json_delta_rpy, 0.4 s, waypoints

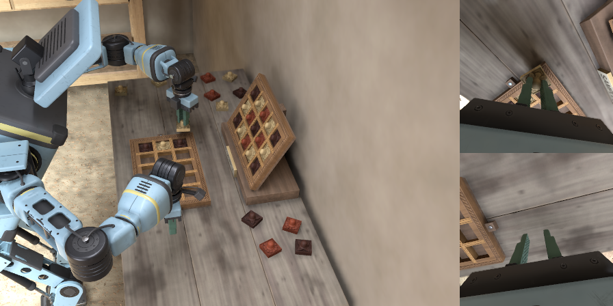R 468 -305 82, 0 -1 -100, 0 -100 1, 30. L 575 174 91, 0 0 -100, 62 -78 0, 17. Base. Camera 385 -1309 1238, 18 73 -66, 98 -22 3

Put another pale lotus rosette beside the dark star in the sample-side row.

{"right": {"position": {"x": 0.1, "y": -0.1, "z": -0.2}}, "left": {"position": {"x": -16.0, "y": -91.5, "z": -5.9}, "rotation": {"roll": 0.1, "pitch": 0.1, "yaw": 5.2}, "grip": 0.00}}
